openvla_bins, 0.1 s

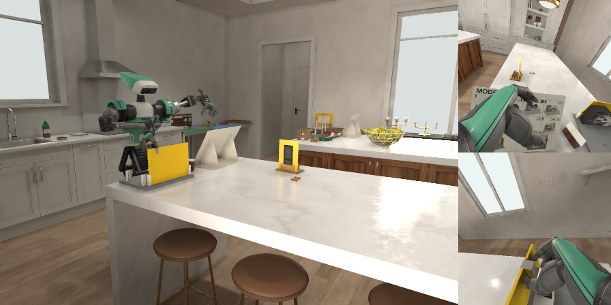R -414 -12 1740, 60 72 -34, -62 15 -77, 22, tips 15 21 124, 15 73 126, 6 43 74, -10 40 65, -22 40 58. L -163 -283 2342, -27 77 -57, -93 -7 35, 64, tips 15 -7 124, 24 -86 125, 6 -86 125, -10 -40 66, -22 -40 59. Base. Camera 519, 0 -98 -19

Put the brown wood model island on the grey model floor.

127 126 128 128 128 128 57 128 128 128 128 128 128 128 128 128 128 128 128 128 128 128 128 128 128 128 128 128 170 128 128 128 128 128 128 128 128 128 128 128 128 128 128 128 128 128 128
